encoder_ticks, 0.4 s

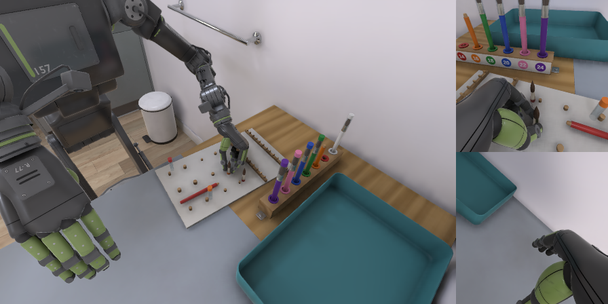R joints 73 34 -57 109 -132 99 -122, 524 -131 245, 0 0 -100, 100 0 0, 96, tips 15 -12 123, 21 106 124, 4 106 125, -13 107 122, -28 104 102. L joints 2 46 -20 118 23 -52 77, 464 227 27, 24 -52 -82, -90 -43 1, 0, tips 15 -35 124, 16 -57 125, 6 -43 74, -10 -40 66, -22 -39 59. Torso joints 426. Base. Camera 769 -98 570, -48 49 -73, 70 71 2
2874,2438,1402,3284,550,3173,655,96,15,-12,123,21,106,124,4,106,125,-13,107,122,-28,104,102,2065,2571,1817,3385,2311,1452,2922,0,15,-35,124,16,-57,125,6,-43,74,-10,-40,66,-22,-39,59,426,0,0,2048

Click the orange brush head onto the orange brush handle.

2874,2438,1402,3284,550,3173,656,96,15,-12,123,21,106,124,4,106,125,-13,107,122,-28,104,102,2086,2593,1839,3422,2340,1406,2932,0,16,-46,121,18,-47,121,6,-44,69,-10,-40,60,-21,-40,56,426,0,0,2048
